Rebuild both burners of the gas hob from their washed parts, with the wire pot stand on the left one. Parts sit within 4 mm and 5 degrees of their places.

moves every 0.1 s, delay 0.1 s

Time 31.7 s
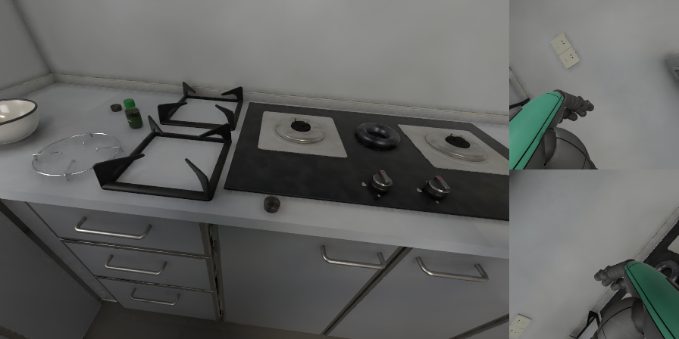C540 R563485317422503562562513577096t515488623i521606624m504606625r487607622l472604602e618558253 L472475330577489563564498423096t515512623i521394624m504394625r487393622l472396602e412555267 E490520

hold
R500496498 L500495498e507501501
R500488497501500500500e497492501 L501487496501500500500e520500502
R501479496e495485500 L501478495e528494499
R501474496e495478498 L500472496501500500500e530488497
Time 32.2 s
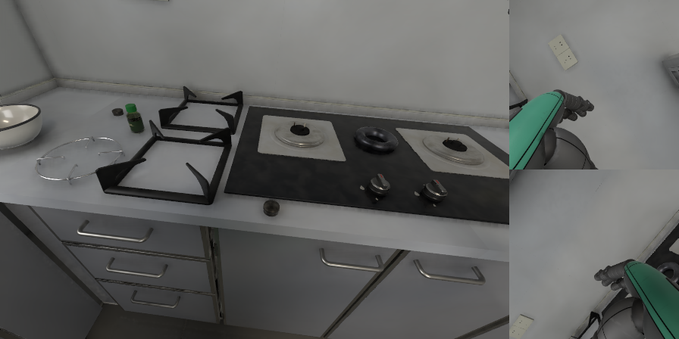C539 R562485318422502562562512577096t515488623i521606624m504606625r487607622l472604602e617559255 L472474330577488563563499423096t515512623i521394624m504394625r487393622l472396602e416558269 E490520

R500470497e497473498 L500469497e531483496
R500474499500500500500e496476498 L500475500e526483494
R500478501e495480497 L500478502e521483492
R499481502e494482497 L500481502e518484491
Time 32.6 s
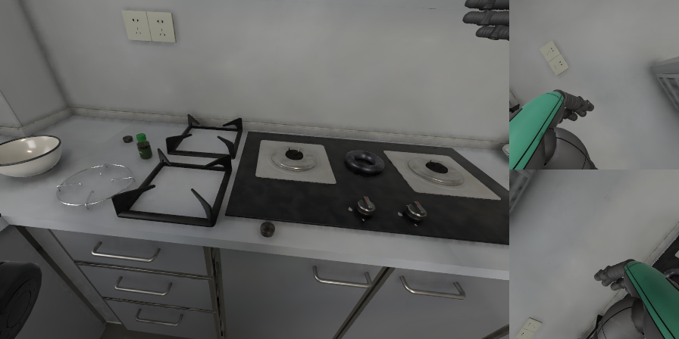C535 R561487325421502562562512578096t515488623i521606624m504606625r487607622l472604602e614563262 L471477337577488563563500423096t515512623i521394624m504394625r487393622l472396602e429565274 E490520

R499481502e494482498 L499481501e519484491
R500482501e493483499 L499482502e522485491
R500486502499500500500e491487499 L500486503e523487490
R500493503e489494499 L500493503499499500500e523493489
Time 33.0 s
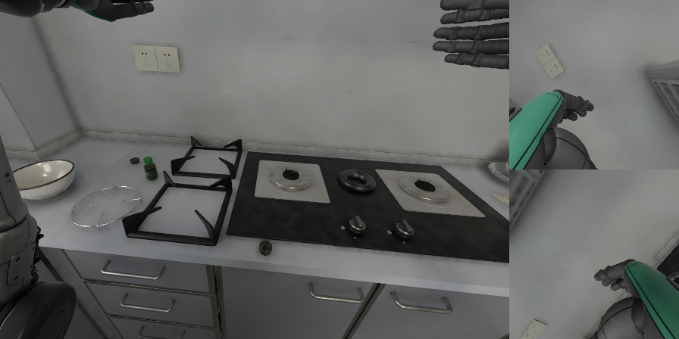C532 R560491331421502562562512578096t515488623i521606624m504606625r487607622l472604602e611568267 L470481342577488563564500423096t515512623i521394624m504394625r487393622l472396602e434570276 E490520

R499499503e492500501 L499500503e517499494
Re497501502
hold
R500498500
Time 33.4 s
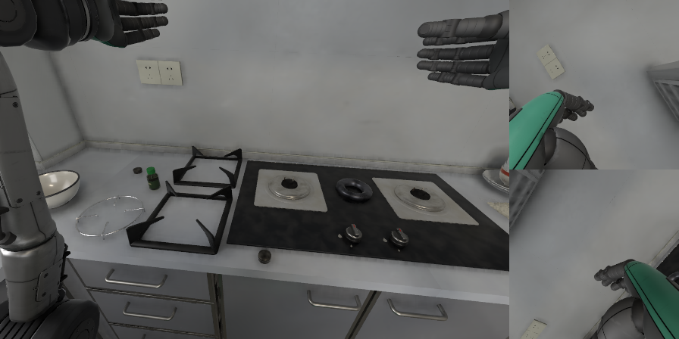C531 R559495334421503562561513578096t515488623i521606624m504606625r487607622l472604602e608571269 L469485345576489564564499423096t515512623i521394624m504394625r487393622l472396602e441573275 E490520

hold
Lm500501500
Li498500500m500515500r500508501l500501501
Li496500500m500547485r500538496l502520507
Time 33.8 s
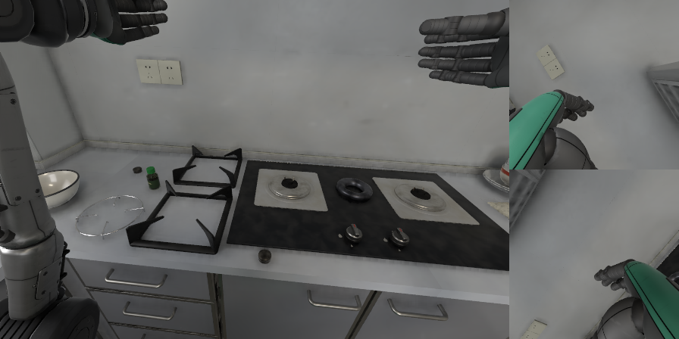C531 R560495334421502562562512578096t515488623i521606624m504606625r487607622l472604602e608571269 L469485345576489564564499423096t515512623i521394624m504395625r487393622l472396602e440573275 E490520

Li495500500m501554465r502563471l505552498
Lm502540454r502552451l507562471
Li498500500m502516465r502525452l505540452
Lr501504474
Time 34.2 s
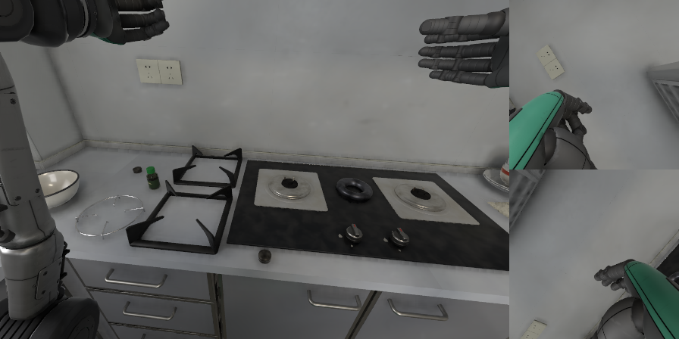C531 R560495334421502562562512578096t515488623i521606624m504606625r487607622l472604602e608571269 L469485345576489564564499423072t515512623i516396624m506455580r489460576l479462577e440573275 E490520

Ll500499483
Lm500501499l501500498
Rm500499500 Lr500500499l501500498
Ri498500500m500485500r500492501l500499501
Ri496500500m500453485r500462496l502480507
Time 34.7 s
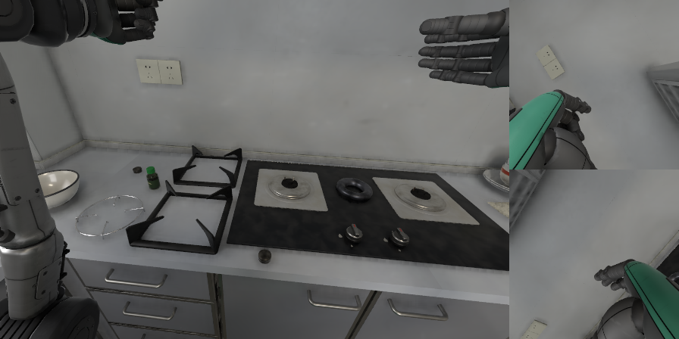C531 R560495334421502562562512578096t515488623i521606624m504606625r487607622l472604602e608571269 L469485345576489564564499423072t515512623i515394624m506456574r490460567l479462561e441573275 E490520

Ri495500500m501445465r502438471l505448498 Ll500499499
Rm502460454r502448450l507438471
Ri498500500m502484465r503476452l505460452
Rr501496474
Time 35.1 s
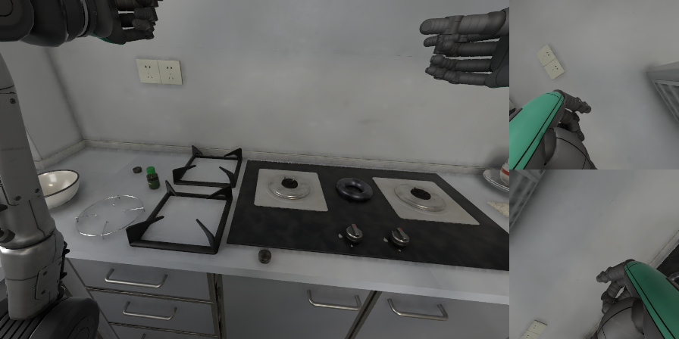C531 R560495333421502562562513578073t515488623i516604624m505548591r489544593l477551599e608571269 L469485345576489564564499423072t515512623i515394624m506457574r490460566l479461559e440573275 E490520

Rl500501483
Rr500500498l501500498
Rr500500499l501500498 B501499497
B503494490
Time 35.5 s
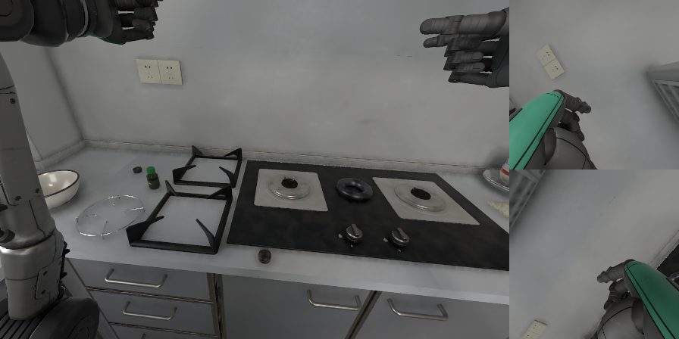C531 R560494333421502562562512578072t515488623i515606624m506544575r490540567l479538562e608571269 L469484345576489564564499423072t515512623i515394624m506457574r490460566l479461559e441573276 E490520

B506488479
Rl500501499 B509481467
B512475455
B514470446
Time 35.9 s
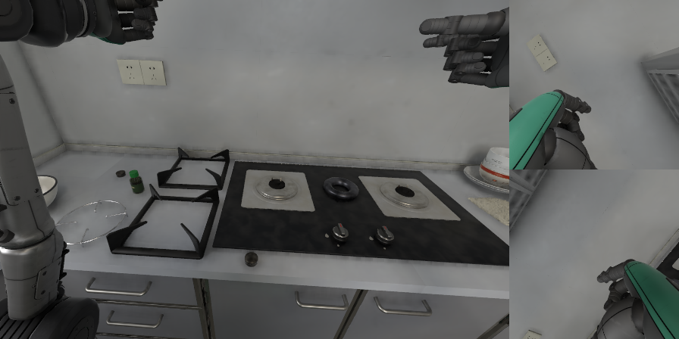C531 R559494334421503562562512578072t515488623i515606624m506544574r490540566l479539559e611571268 L469484345576489564564499423072t515512623i515394624m506457574r490460566l479461559e444573278 E490520

B516466438
B517461431
B518458426
B519456422
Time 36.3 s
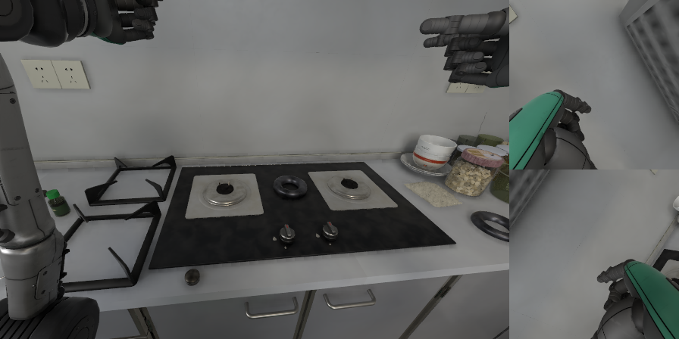C531 R560494334421503562562512578072t515488623i515606624m506544574r490540566l479539559e608571269 L469485345576489564564499423072t515512623i515394624m506457574r490460566l479461559e441573275 E490520

R502500499 B520455420
B520455421
B519457423
B518459427
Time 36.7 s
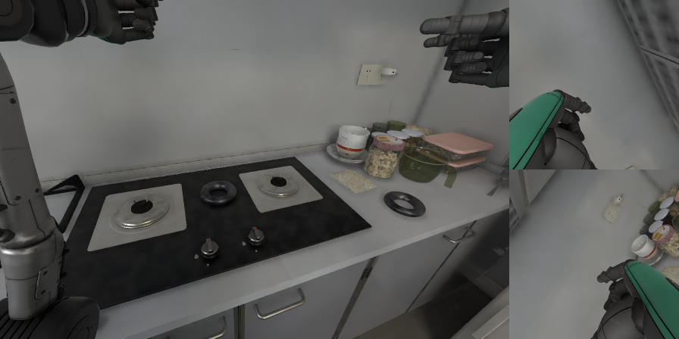C531 R560495333421502562562513578072t515488623i515606624m506544574r490540566l479539559e608571268 L469485345576489564564499423072t515512623i515394624m506457574r490460566l479461559e440573275 E490520

B517462432
B516466440
B514471449
B511477459
